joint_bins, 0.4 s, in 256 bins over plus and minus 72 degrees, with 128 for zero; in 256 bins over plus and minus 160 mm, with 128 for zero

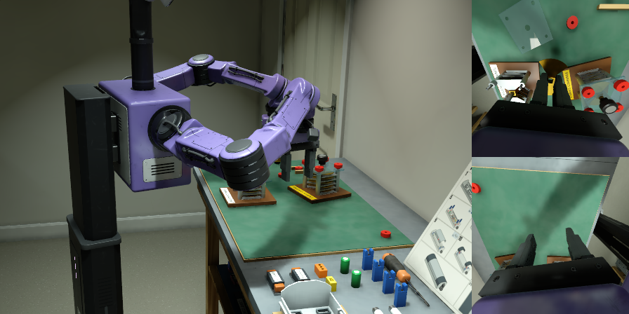R joints 137 90 62 131 -30 -131 0, 357 -339 176, 0 0 -100, -100 0 0, 60. L joints 105 13 81 88 -43 -103 -8, 473 -31 132, 1 0 -100, 91 -41 1, 15. Torso joints 732. Base. Camera -423 -1548 673, 42 85 -30, 90 -44 2

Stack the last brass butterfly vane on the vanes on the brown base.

128 128 128 128 128 128 128 163 141 124 129 147 135 136 158 20 128 128 128 128
